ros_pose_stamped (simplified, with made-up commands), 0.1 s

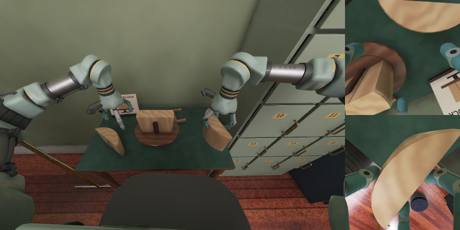R 451 -176 231, 0 0 -100, 32 -95 0, 63, tips 0 -44 147, 31 21 146, -30 21 146. L 480 273 209, 0 -1 -100, -1 100 -1, 117, tips 0 66 147, 57 -33 147, -58 -33 146. Base. Camera 108 4 617, 70 3 -71, 4 -100 0
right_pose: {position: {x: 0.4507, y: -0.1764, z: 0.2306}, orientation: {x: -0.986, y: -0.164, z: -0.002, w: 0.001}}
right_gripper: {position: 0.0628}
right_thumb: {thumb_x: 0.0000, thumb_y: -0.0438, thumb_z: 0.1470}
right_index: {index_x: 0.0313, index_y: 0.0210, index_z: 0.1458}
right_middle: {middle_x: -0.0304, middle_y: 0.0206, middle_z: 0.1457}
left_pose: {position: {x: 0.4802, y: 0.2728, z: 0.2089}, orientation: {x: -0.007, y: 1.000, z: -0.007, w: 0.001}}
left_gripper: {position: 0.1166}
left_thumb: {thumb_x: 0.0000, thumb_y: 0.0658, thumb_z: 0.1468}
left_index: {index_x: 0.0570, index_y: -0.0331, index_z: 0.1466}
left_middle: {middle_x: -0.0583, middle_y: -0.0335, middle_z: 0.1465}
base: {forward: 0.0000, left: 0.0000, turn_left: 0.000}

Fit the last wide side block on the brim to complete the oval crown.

right_pose: {position: {x: 0.4545, y: -0.1427, z: 0.2754}, orientation: {x: -0.964, y: -0.267, z: -0.001, w: 0.001}}
right_gripper: {position: 0.0475}
right_thumb: {thumb_x: 0.0000, thumb_y: -0.0249, thumb_z: 0.1428}
right_index: {index_x: 0.0302, index_y: 0.0081, index_z: 0.1438}
right_middle: {middle_x: -0.0274, middle_y: 0.0056, middle_z: 0.1427}
left_pose: {position: {x: 0.4523, y: 0.3224, z: 0.1814}, orientation: {x: 0.010, y: 1.000, z: -0.003, w: 0.000}}
left_gripper: {position: 0.1167}
left_thumb: {thumb_x: 0.0000, thumb_y: 0.0662, thumb_z: 0.1467}
left_index: {index_x: 0.0578, index_y: -0.0334, index_z: 0.1470}
left_middle: {middle_x: -0.0576, middle_y: -0.0327, middle_z: 0.1467}
